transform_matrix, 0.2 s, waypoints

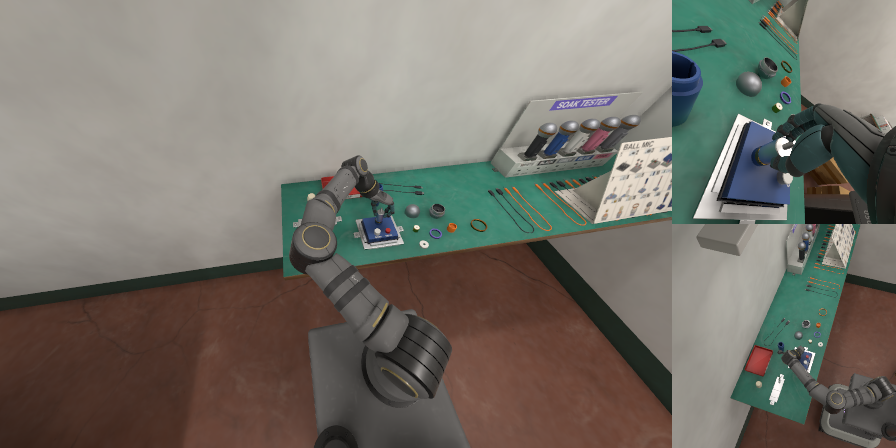R 515 -114 868, 0 -1 -100, -38 -92 0, 18, tips 6 22 104, 21 51 105, 4 54 105. Base. Camera 16 145 1470, 62 -12 -78, -18 -98 0
matrix: 0.924 -0.381 0.002 0.515 -0.381 -0.924 -0.006 -0.114 0.004 0.005 -1.000 0.868; gripper: 0.018; thumb: 0.006 0.022 0.104; index: 0.021 0.051 0.105; middle: 0.004 0.054 0.105
base: 0.000 0.000 0.000

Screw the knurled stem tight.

matrix: 0.867 -0.499 0.003 0.513 -0.499 -0.867 0.003 -0.114 0.001 -0.004 -1.000 0.868; gripper: 0.002; thumb: 0.020 0.049 0.093; index: 0.018 0.038 0.100; middle: 0.004 0.040 0.098
